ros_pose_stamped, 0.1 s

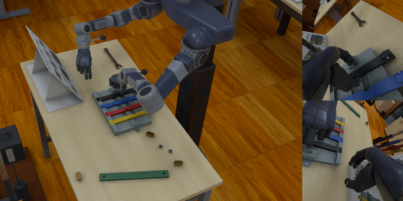R 439 -201 971, -1 0 -100, 36 93 0, 35, tips 14 22 124, 24 71 125, 7 71 126, -10 40 66, -22 39 59. L 310 -83 909, 3 -4 -100, -2 100 -5, 37, tips 15 -22 124, 23 -71 126, 7 -78 126, -10 -40 65, -22 -40 58. Base. Camera 927 1320 2307, -36 -62 -69, -89 46 5
right_pose: {position: {x: 0.4385, y: -0.2012, z: 0.9713}, orientation: {x: -0.182, y: -0.983, z: -0.001, w: 0.004}}
right_gripper: {position: 0.0347}
right_thumb: {thumb_x: 0.0145, thumb_y: 0.0216, thumb_z: 0.1242}
right_index: {index_x: 0.0238, index_y: 0.0712, index_z: 0.1250}
right_middle: {middle_x: 0.0068, middle_y: 0.0713, middle_z: 0.1256}
right_ring: {ring_x: -0.0096, ring_y: 0.0402, ring_z: 0.0662}
right_little: {little_x: -0.0216, little_y: 0.0388, little_z: 0.0593}
left_pose: {position: {x: 0.3098, y: -0.0828, z: 0.9091}, orientation: {x: -0.011, y: 1.000, z: -0.023, w: 0.013}}
left_gripper: {position: 0.0374}
left_thumb: {thumb_x: 0.0151, thumb_y: -0.0224, thumb_z: 0.1241}
left_index: {index_x: 0.0233, index_y: -0.0712, index_z: 0.1255}
left_middle: {middle_x: 0.0068, middle_y: -0.0783, middle_z: 0.1261}
left_ring: {ring_x: -0.0098, ring_y: -0.0404, ring_z: 0.0655}
left_little: {little_x: -0.0220, little_y: -0.0396, little_z: 0.0580}
base: {forward: 0.0000, left: 0.0000, turn_left: 0.000}

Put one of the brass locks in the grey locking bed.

right_pose: {position: {x: 0.4385, y: -0.2010, z: 0.9715}, orientation: {x: -0.182, y: -0.983, z: 0.000, w: 0.004}}
right_thumb: {thumb_x: 0.0146, thumb_y: 0.0211, thumb_z: 0.1242}
right_index: {index_x: 0.0240, index_y: 0.0705, index_z: 0.1250}
right_middle: {middle_x: 0.0068, middle_y: 0.0714, middle_z: 0.1256}
right_ring: {ring_x: -0.0096, ring_y: 0.0402, ring_z: 0.0663}
right_little: {little_x: -0.0211, little_y: 0.0397, little_z: 0.0587}
left_pose: {position: {x: 0.3312, y: -0.0592, z: 0.9261}, orientation: {x: -0.054, y: 0.998, z: -0.021, w: 0.013}}
left_gripper: {position: 0.0344}
left_thumb: {thumb_x: 0.0152, thumb_y: -0.0220, thumb_z: 0.1242}
left_index: {index_x: 0.0233, index_y: -0.0713, index_z: 0.1255}
left_middle: {middle_x: 0.0068, middle_y: -0.0721, middle_z: 0.1251}
left_ring: {ring_x: -0.0098, ring_y: -0.0404, ring_z: 0.0657}
left_little: {little_x: -0.0210, little_y: -0.0396, little_z: 0.0590}
base: {forward: 0.0000, left: -0.0001, turn_left: 0.000}
